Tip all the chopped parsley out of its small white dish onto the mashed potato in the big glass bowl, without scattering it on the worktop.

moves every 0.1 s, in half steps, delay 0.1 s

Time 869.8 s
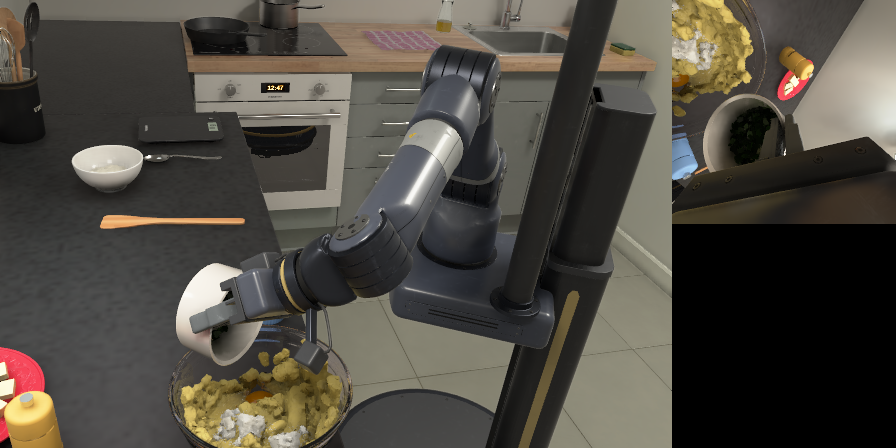C530 R475621392419556517453454425007e554563458

R526504485527492527500
R527506486527494524500
R527504486528494526500
R527504486527492527500
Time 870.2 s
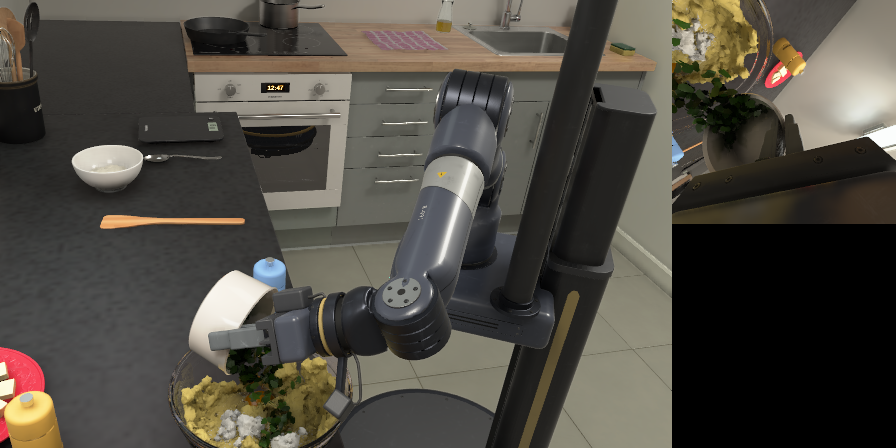C530 R481623387408533521467463413007e559571450

R526506488527492527500
R525506492527492527500
R524506493525492526500
R519504495527492524500
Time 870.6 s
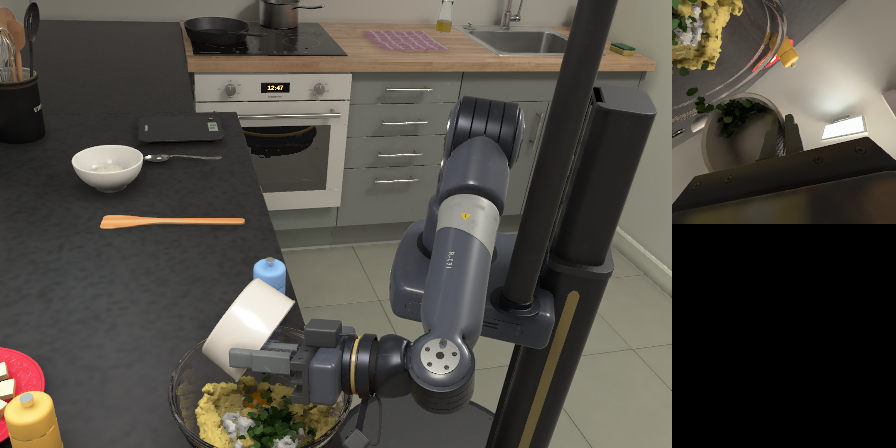C530 R487625384402510519479476405007e562577445

R518504497525494523500
R513502500519496518500
R507502501513498513500
R503498503
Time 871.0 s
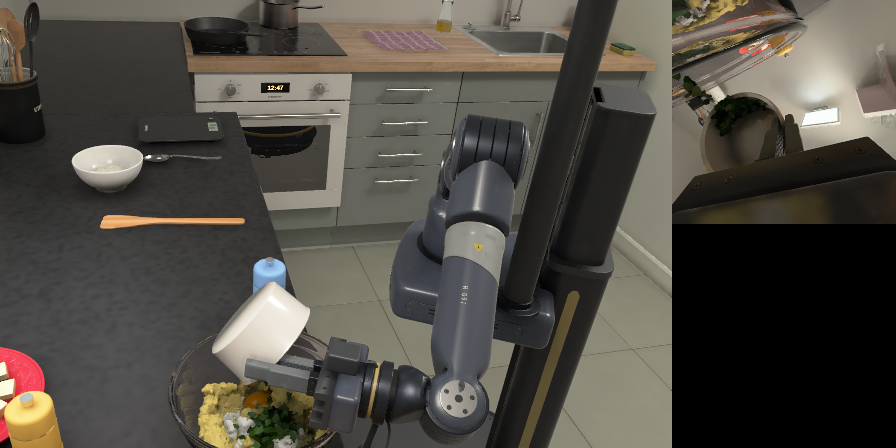C530 R490626383401492515486488402007e563581442

hold
hold
hold
hold
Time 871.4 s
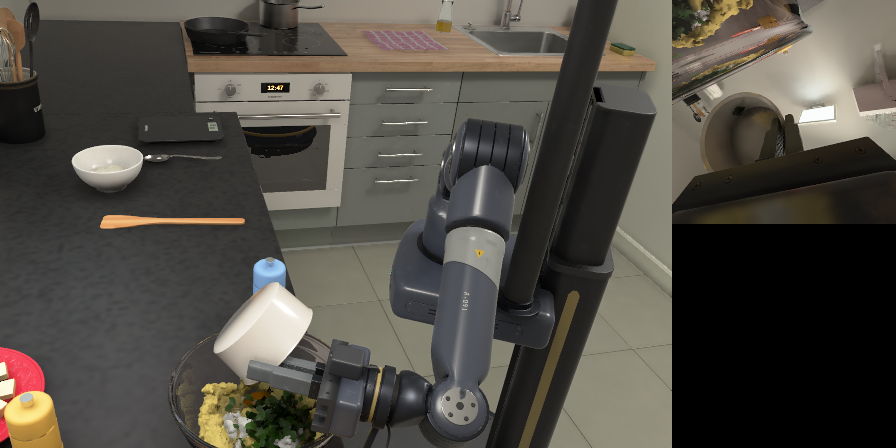C530 R490626383402491515486489402007e563581442

hold
R497496503
hold
R497496503
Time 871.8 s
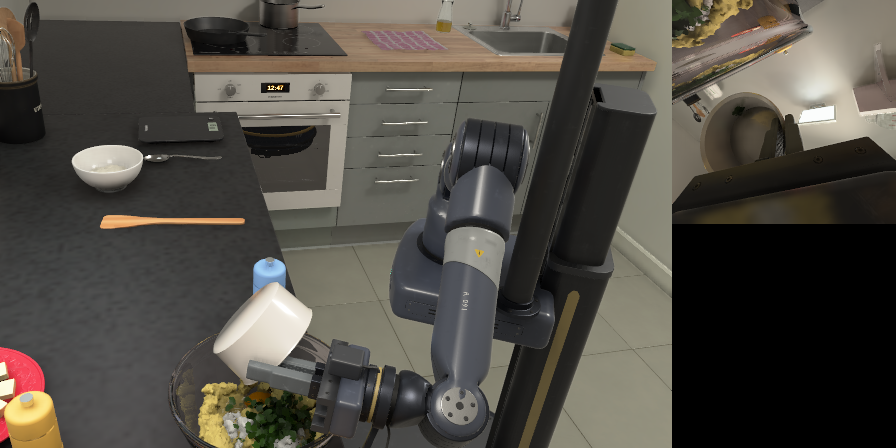C530 R490626383402491515486489402007e563581442

hold
hold
hold
hold
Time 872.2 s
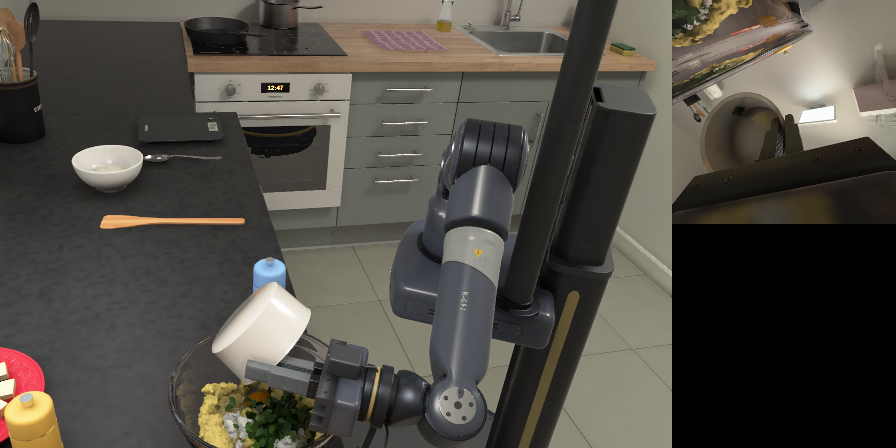C530 R490626383402491515486489402007e563581442

hold
hold
hold
hold
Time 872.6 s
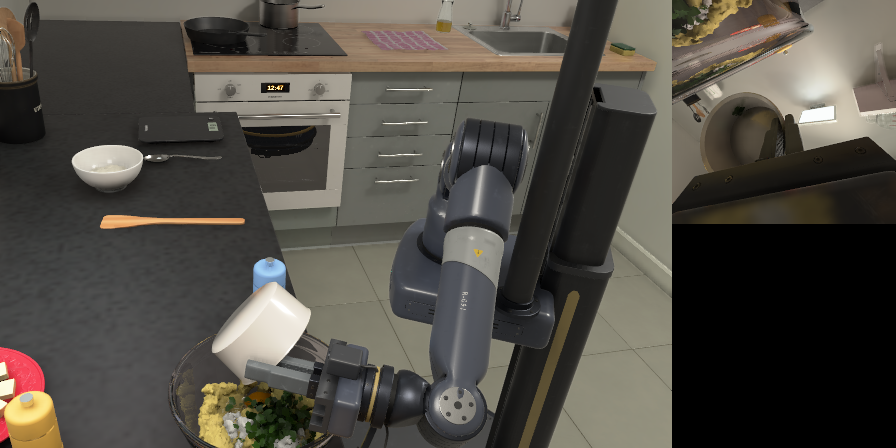C530 R490626383402491515486489402007e563581442

hold
hold
hold
hold
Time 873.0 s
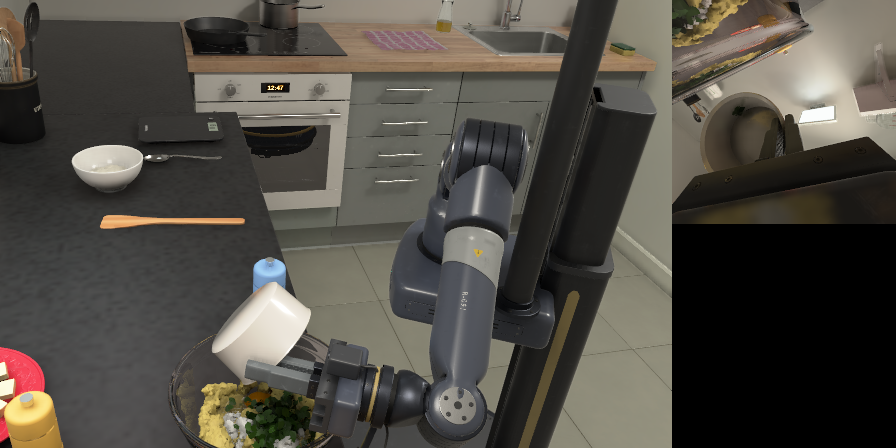C530 R490626383402491515486489402007e563581442

hold
hold
hold
hold
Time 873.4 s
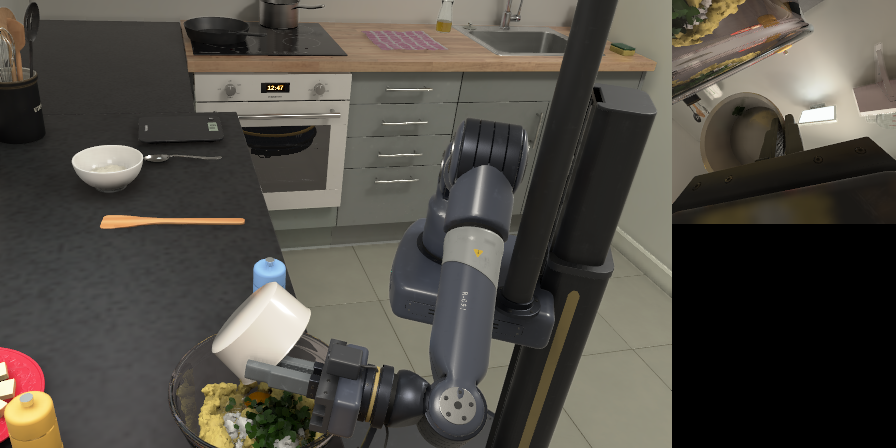C530 R490626383402491515486489402007e563581442

hold
hold
hold
hold
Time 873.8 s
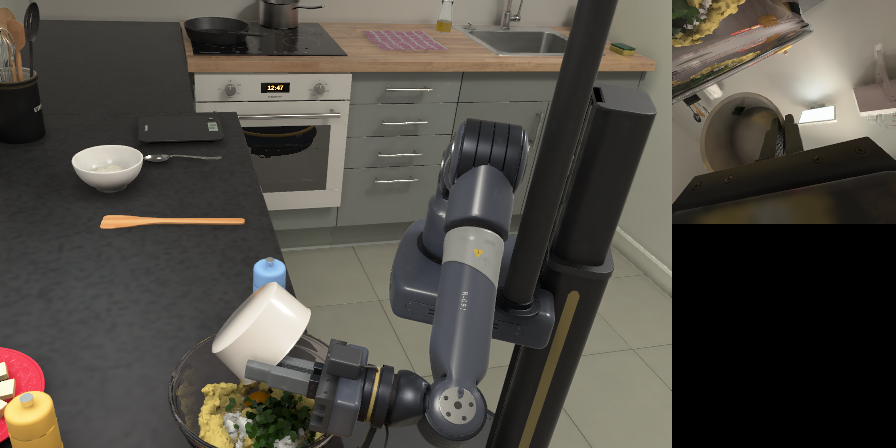C530 R490626383402491515486489402007e563581442

hold
hold
R502494504503500503500
R509490502504500508500
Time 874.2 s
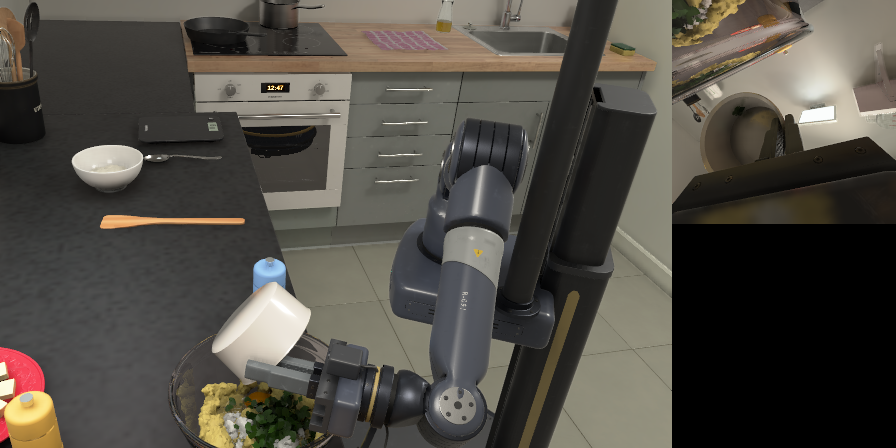C530 R490626383402491515486489402007e563581442

R516484500503500515500
R523478498504500524500
R528472500506500531500
R531468500508500535500
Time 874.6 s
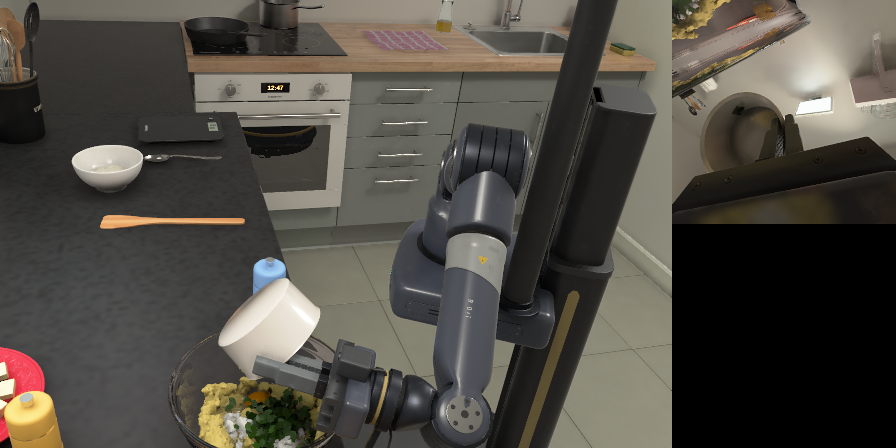C530 R494623383404477515487489401007e564585440

R530470499506500534500
R527474499505500532500
R521480499504500527500
R512486502503498515500
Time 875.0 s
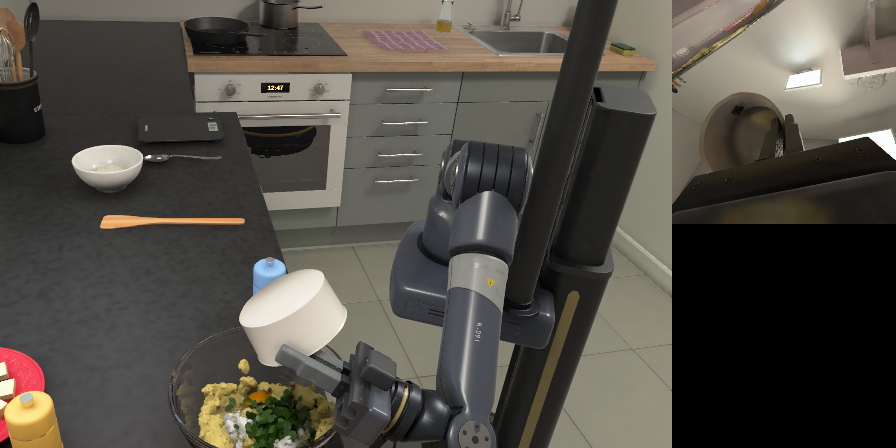C530 R500617382412454514490490401007e564590438

hold
hold
hold
hold
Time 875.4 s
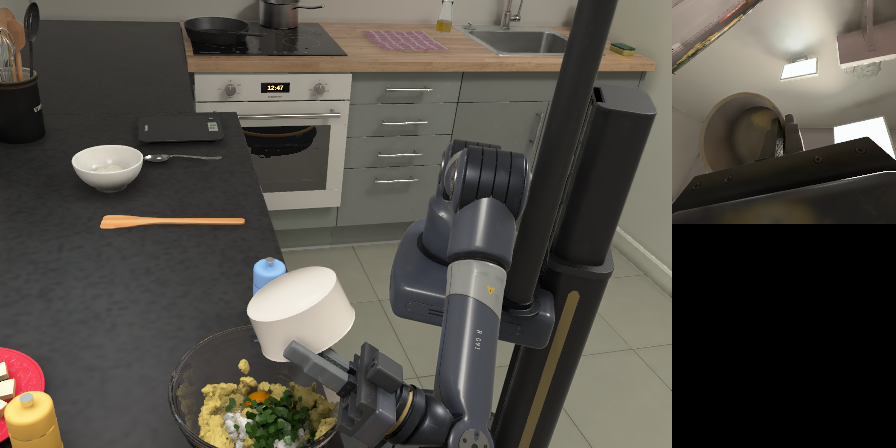C530 R501616382414451513491489401007e564590438

hold
hold
hold
hold
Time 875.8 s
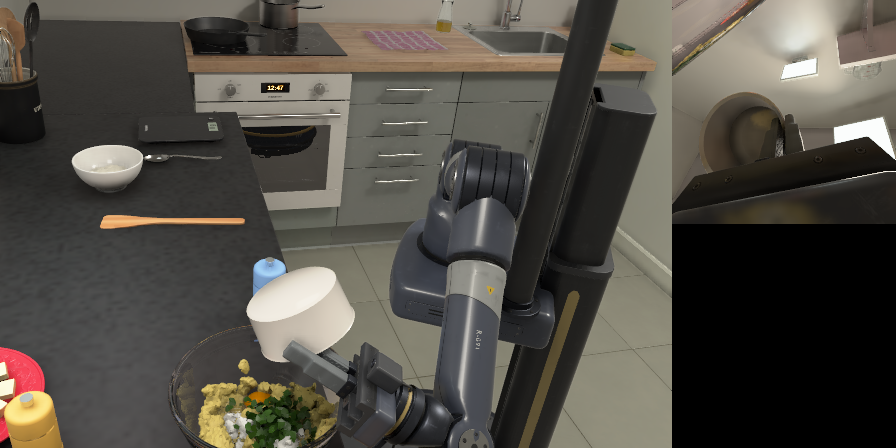C530 R501616382414451513491489401007e564590438

hold
hold
hold
hold
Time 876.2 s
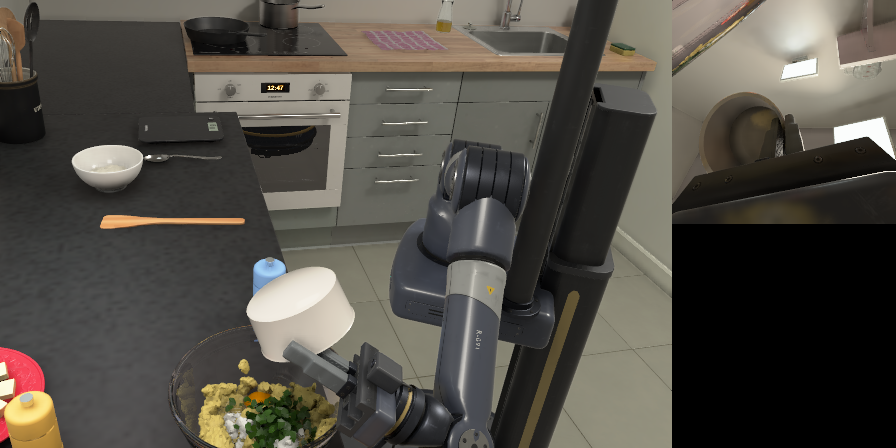C530 R501617382414451513491489401007e564590438

hold
hold
hold
R499492502494502501500
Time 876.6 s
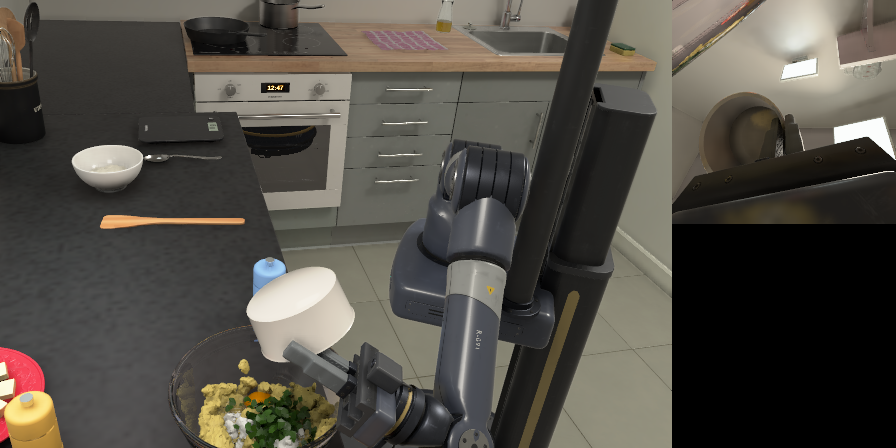C530 R501616382414451513491489401007e564590438

R497488503486504499500
R496484505476506498500
R496480507469506500500
R494478513466506500500
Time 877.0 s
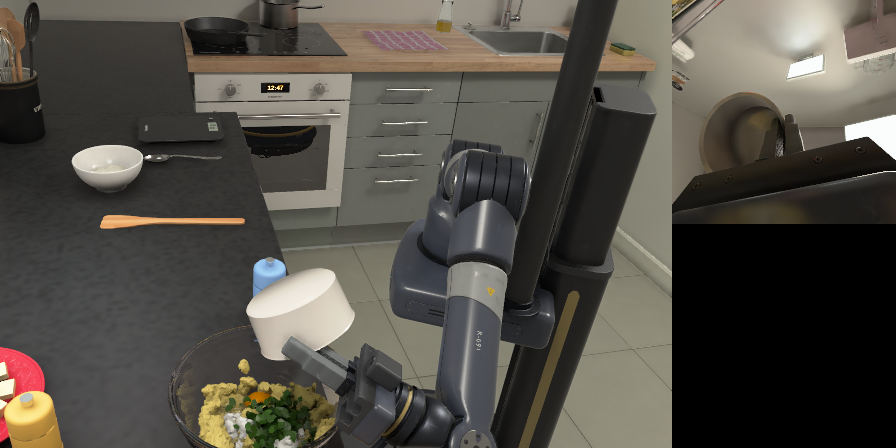C530 R501615382414454521488478403007e564591437

R491478524466506500500
R485480537466506498500
R479480550466506498500
R475480565467506499500
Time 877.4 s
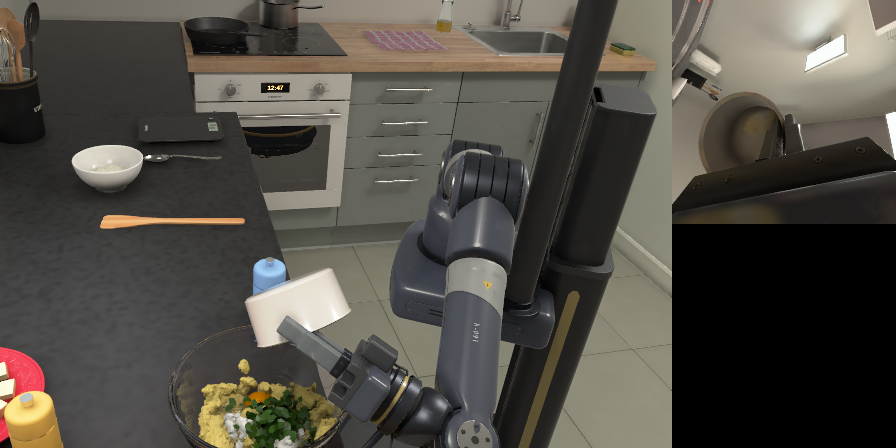C530 R498611388415465539483449416007e563588439

R472482575467506499500
R466482589466506498500
R463484599466506498500
R462484606467508499500
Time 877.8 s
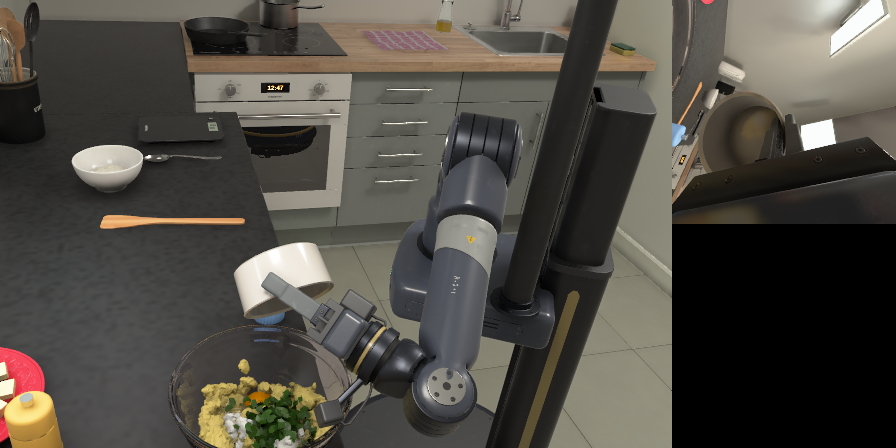C530 R491607405416478550479428434007e559574448

R463486604469508500500
R463488604470506499500
R463488604470506499500
R463488604470506499500
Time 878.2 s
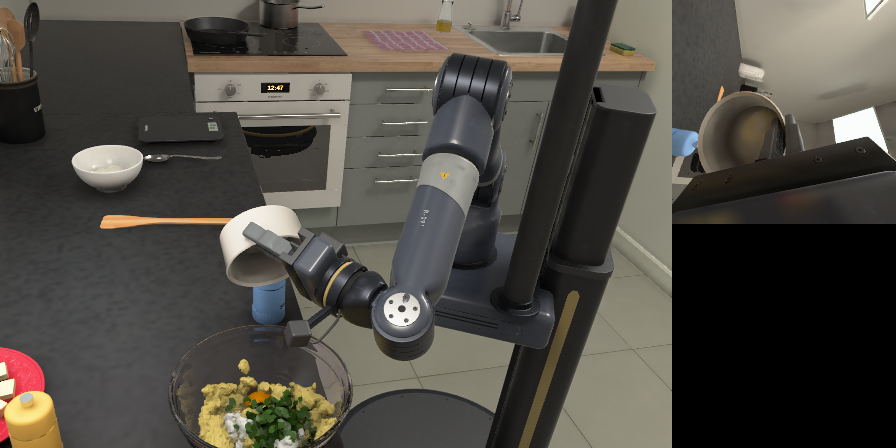C530 R484606425418491557476415452007e557562458

R463490604470506499500
R465492606471506497500
R465492606471506497500
R465492603470506499500
